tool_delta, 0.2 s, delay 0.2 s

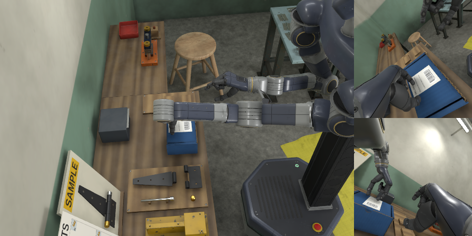R 88 963 936, -82 57 -2, -57 -81 11, 34, tips 15 13 125, 15 80 125, 7 44 74, -10 40 66, -21 39 59. L -72 1021 819, 0 100 -5, 2 -5 -100, 18, tips 15 -24 124, 16 -70 125, 7 -44 74, -10 -40 66, -22 -39 60. Base. Camera 1102, -4 76 65, 100 5 0

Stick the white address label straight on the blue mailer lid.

R496501497500500500499t500500500i500500500m500500500r500500500l500500500 L500501497500500500501t500500500i500500500m500500500r500499500l501500499 B500500500
